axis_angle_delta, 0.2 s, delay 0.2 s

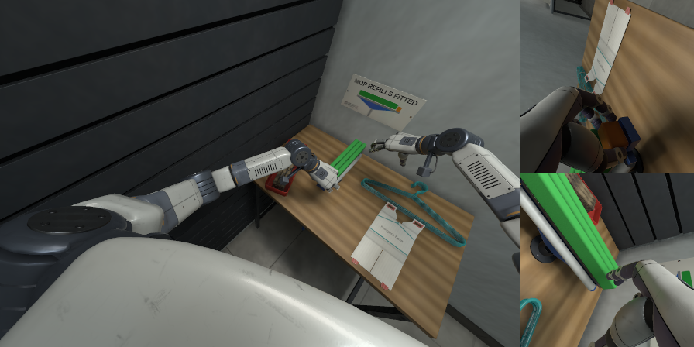R 733 -269 190, 38 -15 -91, 35 93 0, 96, tips 15 -12 123, 24 106 124, 6 107 125, -10 40 66, -22 39 60. L 569 -69 122, 56 -20 -81, 42 91 6, 35, tips 20 -23 126, 26 -74 126, 3 -73 124, -10 -40 66, -22 -39 60. Base. Camera 118 27 707, 54 22 -81, 37 -93 0

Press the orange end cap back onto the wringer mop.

right position: 0.0 0.0 0.0; thumb: 0.0 0.0 0.0; index: 0.0 0.0 0.0; middle: 0.0 0.0 0.0; ring: 0.0 0.0 0.0; little: 0.0 0.0 0.0
left position: 0.0 0.0 0.2; rotation: -0.85 0.26 0.45 0.1; gripper: 7.4; thumb: -0.3 2.6 -0.2; index: -0.1 -2.3 -0.1; middle: 0.1 -2.8 0.0; ring: 0.0 0.0 0.0; little: 0.0 0.0 0.0
base: 0.0 0.0 0.0
